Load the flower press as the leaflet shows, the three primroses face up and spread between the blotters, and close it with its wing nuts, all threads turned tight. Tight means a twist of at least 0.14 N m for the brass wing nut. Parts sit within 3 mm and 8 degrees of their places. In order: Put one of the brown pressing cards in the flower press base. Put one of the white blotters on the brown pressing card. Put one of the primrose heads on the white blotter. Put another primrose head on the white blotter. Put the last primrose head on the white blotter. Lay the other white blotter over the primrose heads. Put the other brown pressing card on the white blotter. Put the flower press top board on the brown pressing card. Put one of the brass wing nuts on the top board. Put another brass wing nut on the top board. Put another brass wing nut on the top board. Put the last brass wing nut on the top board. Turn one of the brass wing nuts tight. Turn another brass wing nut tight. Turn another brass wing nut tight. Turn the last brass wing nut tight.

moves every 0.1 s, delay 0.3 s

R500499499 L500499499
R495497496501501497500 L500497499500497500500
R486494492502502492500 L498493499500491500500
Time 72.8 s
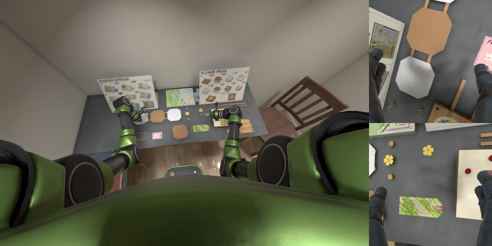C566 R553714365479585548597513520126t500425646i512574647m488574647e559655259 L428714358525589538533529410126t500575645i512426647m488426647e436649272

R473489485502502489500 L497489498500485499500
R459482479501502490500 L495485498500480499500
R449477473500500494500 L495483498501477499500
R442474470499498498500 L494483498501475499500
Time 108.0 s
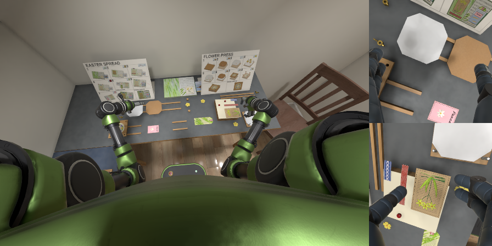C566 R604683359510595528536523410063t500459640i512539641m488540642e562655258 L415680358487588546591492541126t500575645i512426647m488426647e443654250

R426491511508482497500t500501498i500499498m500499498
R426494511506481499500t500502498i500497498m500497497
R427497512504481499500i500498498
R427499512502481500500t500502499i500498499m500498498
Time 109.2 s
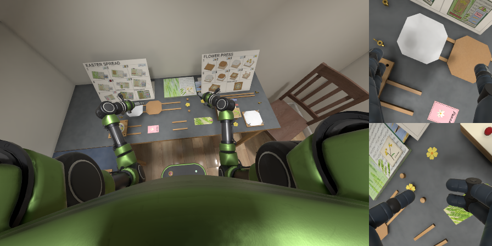C566 R536678371492588548580534450040t500471630i512528631m488528631e557655251 L415680359487588546591492541126t500575645i512426647m488426647e443654250

R468541505
R480535502501495501500
R490522501
hold
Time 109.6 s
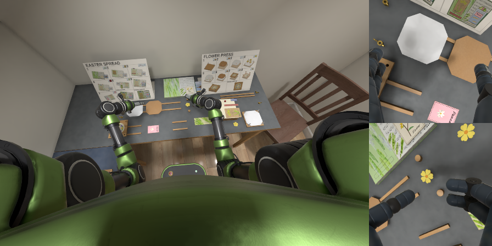C566 R517688375485587548586535464040t500471630i512528631m488528631e556655256 L415680358487588546591492541126t500575645i512426647m488426647e443654250

hold
hold
R500500499
hold
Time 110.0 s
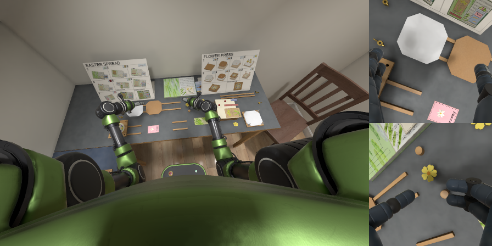C566 R513695375483586548587535466040t500471630i512528631m488528631e556655258 L415680358487588546591492541126t500575645i512426647m488426647e443654250

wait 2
R500501501498496498500
R499503503495492496500
R498505506492487493500
R498507508490484492500
R497508509489482491500
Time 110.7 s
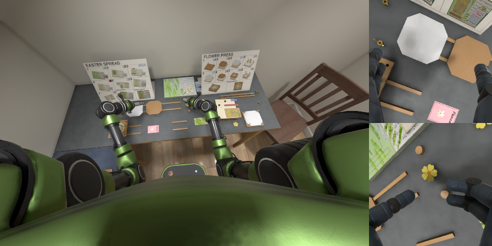C566 R513695375483587547588535467040t500471630i512528631m488528631e556655258 L415680358487588546591492541126t500575645i512426647m488426647e443654250

R497508509489481490500
R497507508488481490500
R497507508488481490500
R497507508488481490500
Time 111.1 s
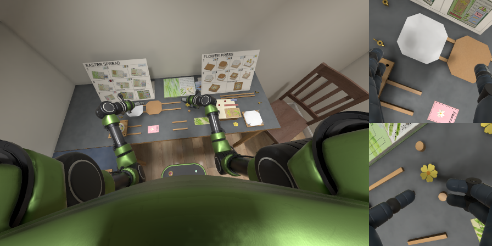C566 R512698377484592537594526478040t500471630i512528631m488528631e554653268 L415680358487588546591492541126t500575645i512426647m488426647e443654250

R497508509488481490500
R496508509488481490500
R497508509488481491500
R497509508489482491500
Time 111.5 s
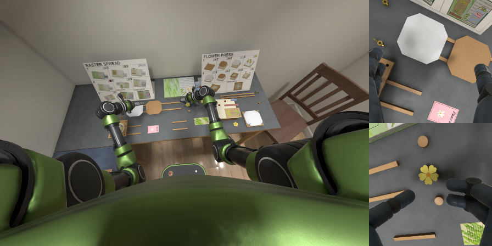C566 R511700380488597522599514495040t500471630i512528631m488528631e552649281 L415680358487588546591492541126t500575645i512426647m488426647e443654250

R497510507490484492500
R498512504492488494500
R498513502495492496500
R500514500
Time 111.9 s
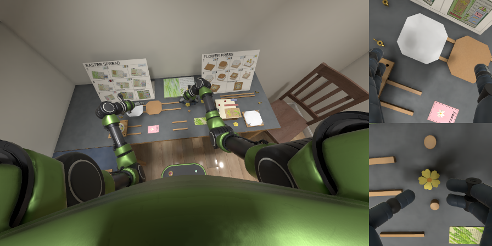C566 R511704382495600508599504514040t500471630i512528631m488528631e548643296 L415680358487588546591492541126t500575645i512426647m488426647e443654250

R500513500
R501509500
hold
hold
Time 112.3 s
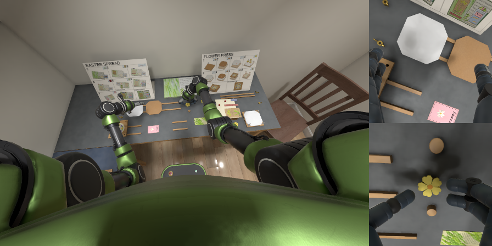C566 R510708383500600500597500525040t500471630i512528631m488528631e546637304 L415680358487588546591492541126t500575645i512426647m488426647e443654250

hold
Rt500504500i500496500m500496500
Rt500512500i500488500m500488500
Rt500512500i500488500m500488500
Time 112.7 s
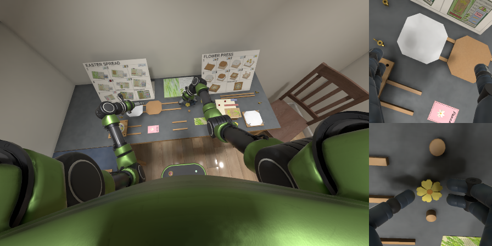C566 R510710384500600500597500526040t500471630i512528631m488528631e545636305 L415680358487588546591492541126t500575645i512426647m488426647e443654250

Rt500502499i500499499m500499499
Rt500503498i500497499m500497499
Rt500504498
Ri500496499
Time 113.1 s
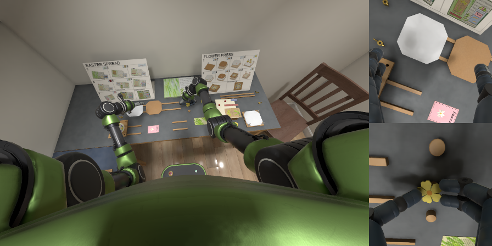C566 R510710384500600500597500525021t500480630i512519631m488519631e545636305 L415680358487588546591492541126t500575645i512426647m488426647e443654250

hold
Rt500504498
Ri500498499
hold
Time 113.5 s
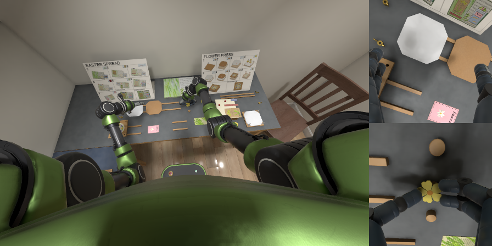C566 R510710384500600500597500525021t500480629i512519630m488519630e545636305 L415680358487588546591492541126t500575645i512426647m488426647e443654250

hold
R500490499
R503481498500501500500
R512474496503504501500
R525473492507509502500
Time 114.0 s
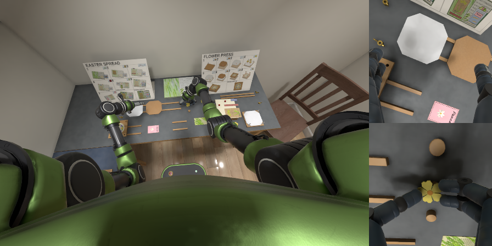C566 R510710384500600500597500525021t500481629i512518630m488519630e545636305 L415680358487588546591492541126t500575645i512426647m488426647e443654250

R537476489511514504500
R546479486514518505500
R551481484515520506500
R554482483516520505500
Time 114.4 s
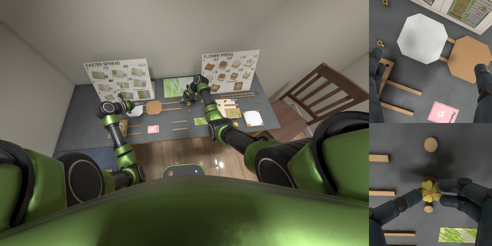C566 R513704383500600503597500522020t500481629i512518630m488519631e547640300 L415680358487588546591492541126t500575645i512426647m488426647e443654250

R554483483516520505500
R554483484516521505500
R554484484515521505500
R555485484514522505500
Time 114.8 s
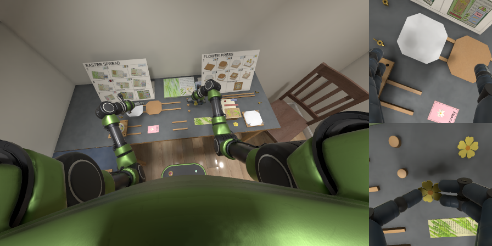C566 R527698379496598518600504503020t500481629i512518630m488519631e554649284 L415680358487588546591492541126t500575645i512426647m488426647e443654250

R557487483513522505500
R558489483511523505500
R559491483509524504500
R560492483508525504500
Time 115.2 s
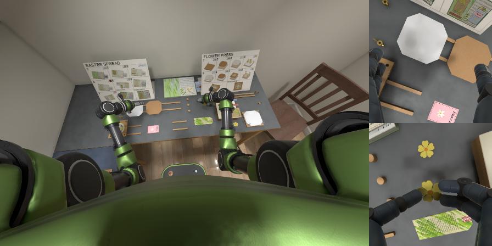C566 R544693375496594535598510482020t500481629i512518630m488519631e558653267 L415680358487588546591492541126t500575645i512426647m488426647e443654250

R560494484506526504500
R561496484504526505500
R561499484501526505500
R561501484499526505500
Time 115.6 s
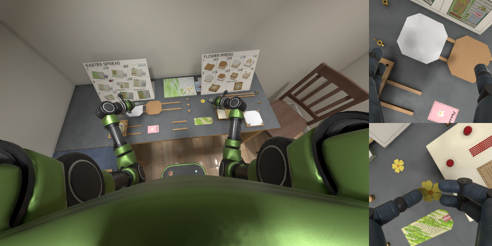C566 R562690371501589545590519460020t500481629i512518630m488519631e558655255 L415680358487588546591492541126t500575645i512426647m488426647e443654250

R560503484497525506500
R560504484496525506500
R559506485494525506500
R557508486492524507500
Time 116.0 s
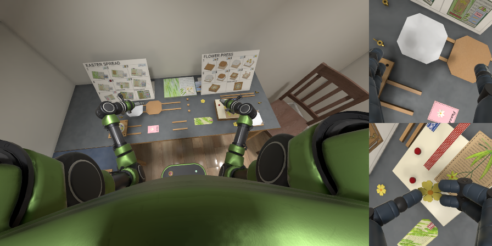C566 R581689366509589546574525438020t500481629i512518630m488519631e557655250 L415680359487588546591492541126t500575645i512426647m488426647e443654250

R555509486490523507500
R554510487489523508500
R553511487488522508500
R552512487488522509500
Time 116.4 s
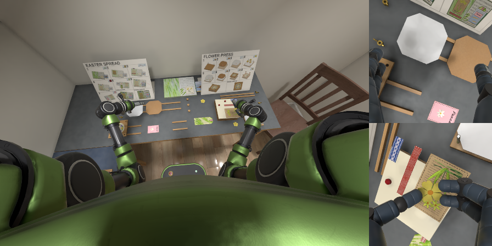C566 R599691361513592538554525419020t500481629i512518630m488519631e558655252 L415680359487588546591492541126t500575645i512426647m488426647e443654250

R551512487488521509500i500499500m500497498
R551512487487521509500
R552512488487521509500
R551512488487521509500
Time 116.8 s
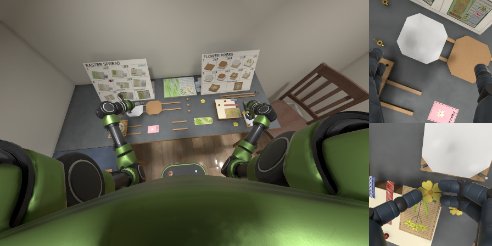C566 R615695357512597523531519407020t500481629i512518630m488519631e563654259 L415680358487588546591492541126t500575645i512426647m488426647e443654250

R544511489489518508500
R535508491491515506500
R522505493
R511501496497505501500
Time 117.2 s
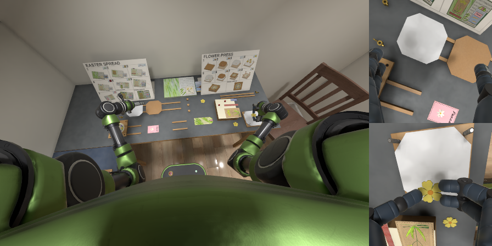C566 R631699353505600508508508401020t500481629i512518630m488519630e572652267 L415680358487588546591492541126t500575645i512426647m488426647e442654250

R504500498499502500500
R501499499
hold
hold
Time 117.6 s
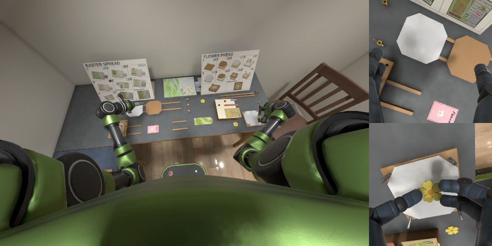C566 R640702351500600500494500400020t500481629i512518630m488519630e578650272 L415680358487588546591492541126t500575645i512426647m488426647e442654250

R500502499500504500500
R500506499500507500500
R499513498500507500500
R499518499
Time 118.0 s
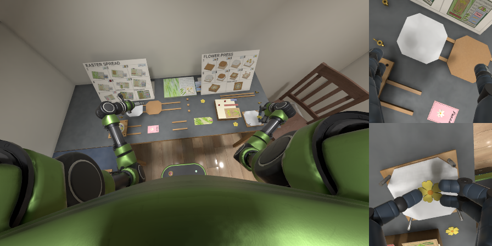C566 R640702351500600500494500400020t500481629i512518630m488519630e578650272 L415680358487588546591492541126t500575645i512426647m488426647e442654250

R499519499
R499515499501501500500
R500509499
Rt500503499i500499500
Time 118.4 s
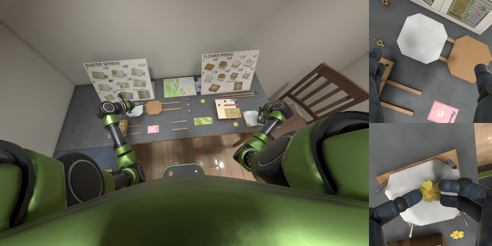C566 R640706351500600499487499401020t500481629i512518630m488519630e578650272 L415680358487588546591492541126t500575645i512426647m488426647e442654250

Rt500501500m500499500
Rt500499500i500501500m500501500
Rt500498500i500503500m500503500
Rt500496500i500504500m500504500
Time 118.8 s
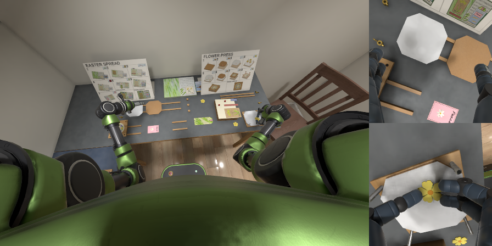C566 R640709351500600500487500401020t500481629i512518630m488519630e578650272 L415680358487588546591492541126t500575645i512426647m488426647e442654250

Rt500493500i500506500m500506500
R499499499i500505500
hold
Ri500502500
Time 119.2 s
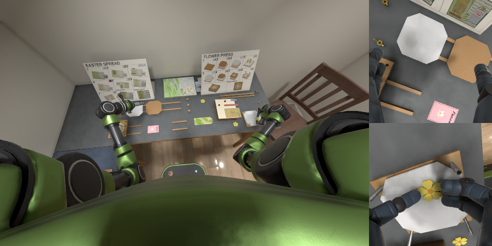C566 R640709351500600500487500401026t500478629i512521630m488522630e578650272 L415680358487588546591492541126t500575645i512426647m488426647e442654250

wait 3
R500490499
R498482500t500498500i500502500m500502500
R489475503503498498500
R477473506506495496500
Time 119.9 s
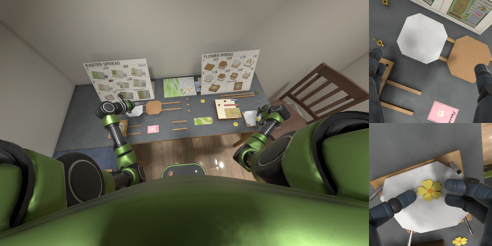C566 R640709351500600500487500401035t500473629i512526630m488526630e578650271 L415680358487588546591492541126t500575645i512426647m488426647e442654250

R461475511510491494500
R449478515514487492500
R442480517516486491500
R438482518517485491500
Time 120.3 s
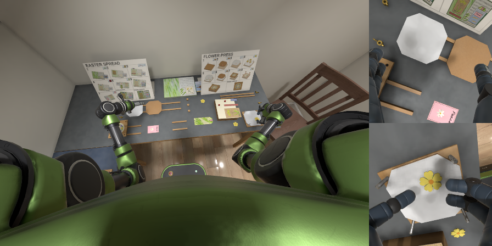C566 R638703352501600502488502401039t500471629i512528631m488528630e575651270 L415680358487588546591492541126t500575645i512426647m488426647e442654250

R437482519517485491500
R436483519517484491500
R434484520516484492500
R433486520515483493500
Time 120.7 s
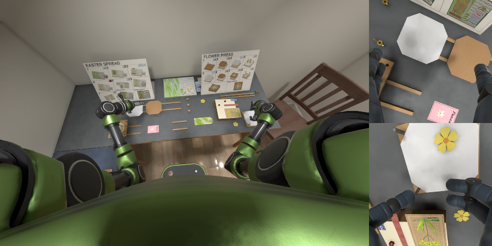C566 R622697357509598518503518402039t500471629i512528631m488528630e565654262 L415680358487588546591492541126t500575645i512426647m488426647e443654250

R432488521512483494500
R431491522510483496500
R431494523507483497500
R431496523505482499500
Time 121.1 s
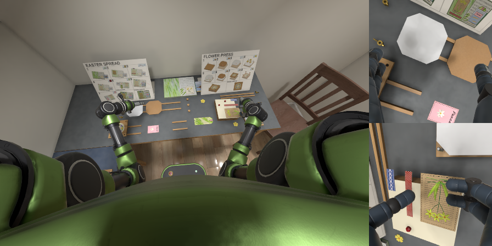C566 R602692364514592536522533408039t500471629i512528631m488528630e558655252 L415680358487588546591492541126t500575645i512426647m488426647e443654250

R431498523503482499500
R431500523502482500500
R431502523502483500500
R432506523501483501500
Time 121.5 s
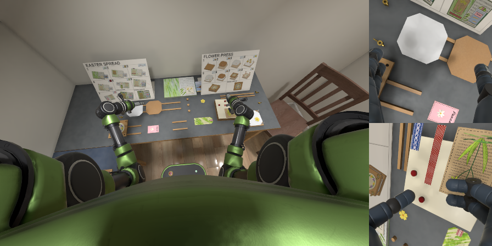C566 R581689372510588546539539417039t500471629i512528631m488528630e557655249 L415680359487588546591492541126t500575645i512426647m488426647e443654250

R437514521502484501500
R444520519502486501500
R457524513502489500500
R470521509502493500500
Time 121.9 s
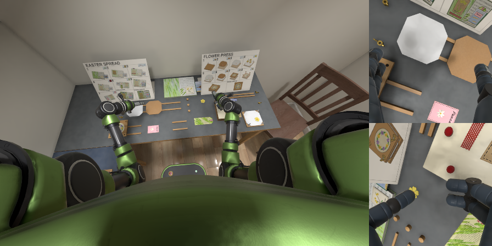C566 R560690379502587549554540426039t500471629i512528631m488528630e557655253 L415680358487588546591492541126t500575645i512426647m488426647e443654250

R483515504
hold
hold
hold
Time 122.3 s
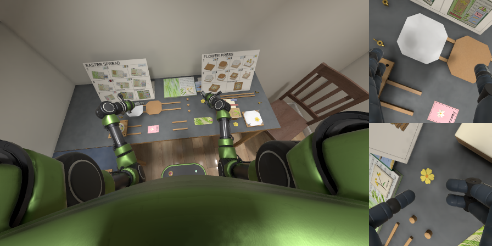C566 R544696384496586550563541434039t500471629i512528631m488528630e557655258 L415680358487588546591492541126t500575645i512426647m488426647e443654250

hold
R500503503494499500500
R500507508488499499500
R499510513481500498500
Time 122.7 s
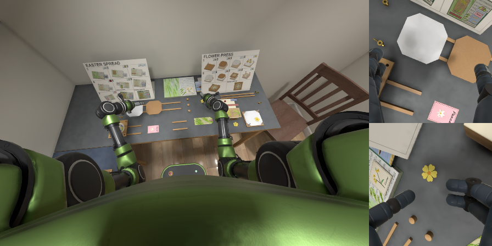C566 R542698385495586551564542435039t500471629i512528631m488528630e557655259 L415680358487588546591492541126t500575645i512426647m488426647e443654250

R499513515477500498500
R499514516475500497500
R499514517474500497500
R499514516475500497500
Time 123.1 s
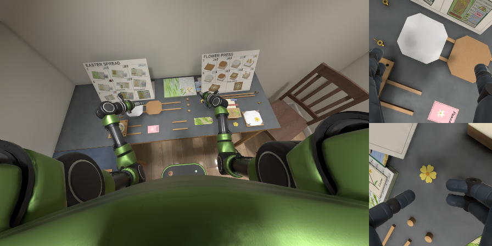C566 R542701387496592540565533431039t500471629i512528631m488528630e557654265 L415680358487588546591492541126t500575645i512426647m488426647e443654250

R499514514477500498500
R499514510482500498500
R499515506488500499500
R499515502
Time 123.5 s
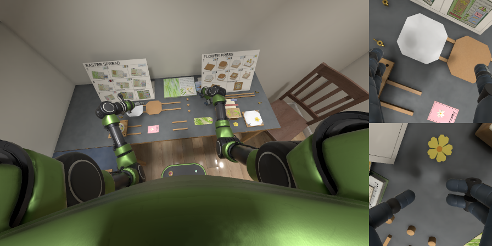C566 R542706392498599514566511425039t500471629i512528631m488528630e556649282 L415680358487588546591492541126t500575645i512426647m488426647e443654250

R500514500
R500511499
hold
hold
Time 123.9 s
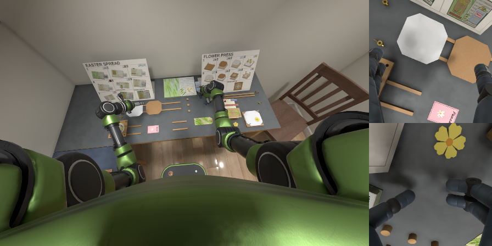C566 R541711394499600500566500425039t500471629i512528631m488528630e556644294 L415680358487588546591492541126t500575645i512426647m488426647e443654250

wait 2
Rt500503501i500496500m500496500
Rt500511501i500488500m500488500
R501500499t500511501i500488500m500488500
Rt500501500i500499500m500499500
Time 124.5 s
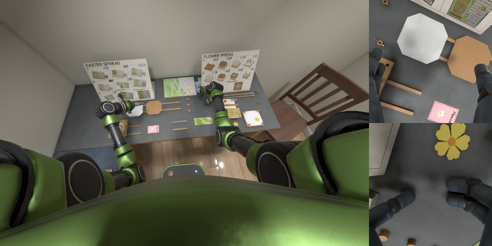C566 R541713394499600500566501425039t500472629i512528631m488528630e556644295 L415680358487588546591492541126t500575645i512426647m488426647e443654250

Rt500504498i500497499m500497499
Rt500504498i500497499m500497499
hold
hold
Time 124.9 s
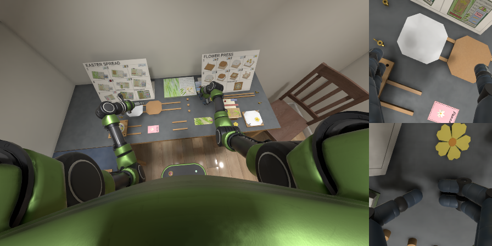C566 R541713394499600500566501425020t500481629i512518631m488518631e556644295 L415680358487588546591492541126t500575645i512426647m488426647e443654250

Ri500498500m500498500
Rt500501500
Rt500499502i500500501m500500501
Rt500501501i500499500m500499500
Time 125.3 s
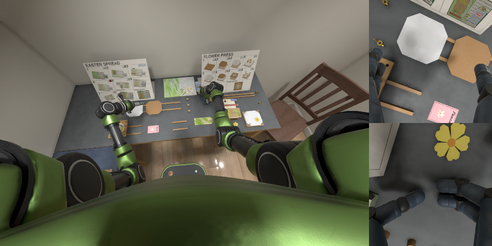C566 R541713394499600500566500425013t500485627i512515630m488515630e556644295 L415680358487588546591492541126t500575645i512426647m488426647e443654250

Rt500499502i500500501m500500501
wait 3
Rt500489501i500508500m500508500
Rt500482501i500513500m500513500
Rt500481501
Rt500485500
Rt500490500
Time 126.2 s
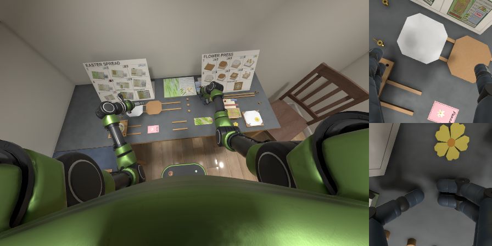C566 R541713394499600500566501425020t500480629i512518631m488518631e556644295 L415680358487588546591492541126t500575645i512426647m488426647e443654250

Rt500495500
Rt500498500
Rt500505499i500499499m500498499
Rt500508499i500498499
